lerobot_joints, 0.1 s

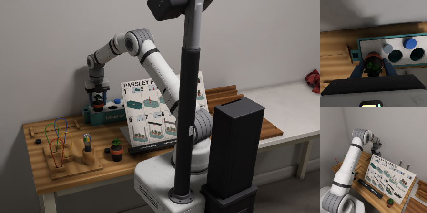R joints -8 49 75 0 55 18, 709 92 106, 1 0 -100, -17 -99 0, 55. Torso joints 554. Base. Camera -875 784 984, 74 -50 -46, -55 -84 3
{"j1.pos": -8.1, "j2.pos": 49.2, "j3.pos": 75.3, "j4.pos": 0.0, "j5.pos": 55.2, "j6.pos": 18.0, "grip.pos": 50, "t1.pos": 554.4, "forward.pos": 0.0, "left.pos": 0.0, "turn_left.pos": 0.0}

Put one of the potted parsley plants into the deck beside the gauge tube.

{"j1.pos": -8.1, "j2.pos": 50.4, "j3.pos": 75.8, "j4.pos": 0.1, "j5.pos": 53.3, "j6.pos": 17.9, "grip.pos": 41, "t1.pos": 554.5, "forward.pos": -0.1, "left.pos": 0.0, "turn_left.pos": 0.0}
